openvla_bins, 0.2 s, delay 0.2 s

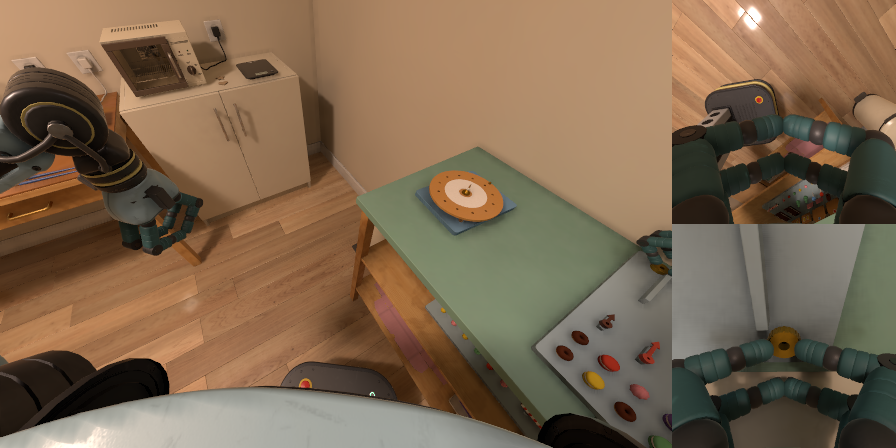R 710 90 487, 17 52 84, -49 -69 53, 14, tips 19 -15 108, 19 15 108, -19 6 108, -19 -6 108. L -283 20 405, 0 61 79, 28 -76 58, 0, tips 19 6 109, 19 -7 108, -19 -6 108, -19 7 109. Base. Camera 456, 0 -61 -80

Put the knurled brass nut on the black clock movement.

119 114 112 128 128 128 0 128 129 127 128 127 127 128 127 127 128 129 127 128 128 128 128 128 128 0 128 128 128 128 128 128 128 128 128 128 128 128 128 128 128
